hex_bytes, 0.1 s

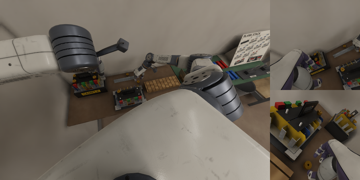R 32 678 489, -3 100 -1, -91 -3 -40, 23, tips 15 20 124, 15 74 126, 6 43 74, -10 41 66, -22 39 60. L -144 314 255, 0 100 0, 41 0 -91, 15, tips 15 -26 124, 15 -68 126, 7 -44 74, -10 -40 66, -22 -39 59. Base. Head -38 61. Camera 732, 0 87 48, 100 0 0

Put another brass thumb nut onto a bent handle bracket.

80080080E800800800C2B800800800800800800800800800800800800800800800800800800800800800D72800800800800800800800800800800800800800800800800800800800800
